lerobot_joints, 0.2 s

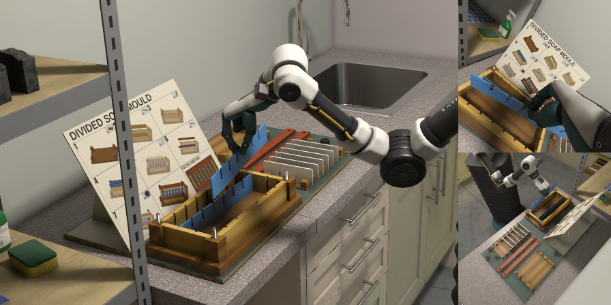R joints 30 24 106 6 -99 26, 524 -395 201, 4 -1 -100, 88 -47 4, 0, tips 15 40 124, 23 53 126, 7 54 125, -10 43 56, -22 42 51. Torso joints 451. Base. Camera 595 1069 815, -3 -92 -39, -100 6 -6
{"j1.pos": 29.8, "j2.pos": 23.7, "j3.pos": 105.7, "j4.pos": 6.4, "j5.pos": -99.3, "j6.pos": 26.2, "grip.pos": 0, "thumb_x.pos": 15.5, "thumb_y.pos": 39.9, "thumb_z.pos": 124.2, "index_x.pos": 23.1, "index_y.pos": 53.4, "index_z.pos": 125.6, "middle_x.pos": 7.2, "middle_y.pos": 53.9, "middle_z.pos": 124.9, "ring_x.pos": -10.0, "ring_y.pos": 43.3, "ring_z.pos": 55.8, "little_x.pos": -21.8, "little_y.pos": 41.6, "little_z.pos": 51.1, "t1.pos": 451.1, "forward.pos": 0.0, "left.pos": 0.0, "turn_left.pos": 0.0}

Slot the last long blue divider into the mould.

{"j1.pos": 28.7, "j2.pos": 18.6, "j3.pos": 102.1, "j4.pos": -1.1, "j5.pos": -94.8, "j6.pos": 28.9, "grip.pos": 0, "thumb_x.pos": 18.3, "thumb_y.pos": 56.0, "thumb_z.pos": 118.1, "index_x.pos": 21.0, "index_y.pos": 43.4, "index_z.pos": 121.6, "middle_x.pos": 6.1, "middle_y.pos": 46.7, "middle_z.pos": 121.5, "ring_x.pos": -10.2, "ring_y.pos": 43.5, "ring_z.pos": 55.7, "little_x.pos": -21.4, "little_y.pos": 41.6, "little_z.pos": 51.1, "t1.pos": 451.1, "forward.pos": 0.0, "left.pos": -0.2, "turn_left.pos": 0.0}
